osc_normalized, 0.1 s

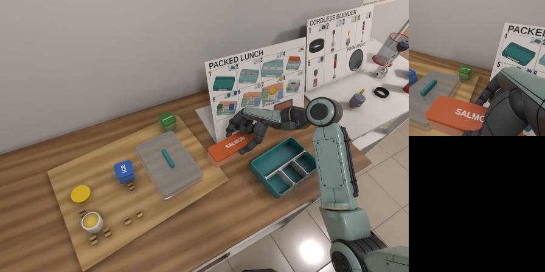R 556 234 1006, -24 45 -86, 88 48 1, 32, tips 19 20 149, 19 89 150, 8 54 76, -13 52 67. Camera 142 408 1605, 58 -10 -80, -7 -99 8

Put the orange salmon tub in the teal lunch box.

[0.002, -0.153, -0.001, 0.000, 0.000, 0.000, 0.71, 0.000, 0.000, 0.000, 0.000, 0.000, 0.000, 0.000, 0.000, 0.000, 0.000, 0.000, 0.000]
